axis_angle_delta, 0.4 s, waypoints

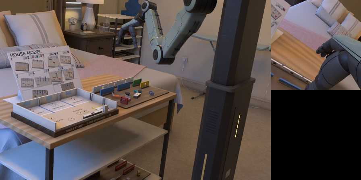R 664 -266 304, 0 0 -100, 100 0 0, 115, tips 19 -13 148, 27 125 149, 5 126 150, -16 126 145. Base. Camera -610 1330 658, 57 -77 -30, -78 -61 10

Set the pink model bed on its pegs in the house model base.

gripper: 9.9; index: -0.5 0.0 0.0; middle: 0.1 -5.2 -1.8; ring: 0.0 -4.9 -0.8
